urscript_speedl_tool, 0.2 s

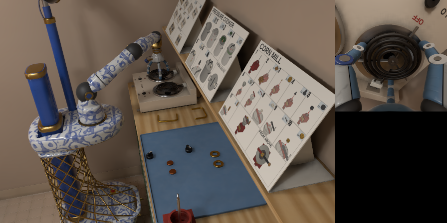R -130 932 2056, -1 100 0, -17 0 99, 130, tips 0 -67 149, 64 37 147, -69 38 146. Base. Camera 1034, -4 52 86, 100 8 0

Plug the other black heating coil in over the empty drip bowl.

speedl(in_tool([-0.024, -0.004, 0.000, 0.03, 0.03, -0.02]), a=5)
rq_move(47)
set_thumb([0.000, 0.000, 0.000])
set_index([0.000, 0.006, 0.000])
set_middle([0.000, 0.000, 0.000])
set_base([0.000, 0.000, 0.00])
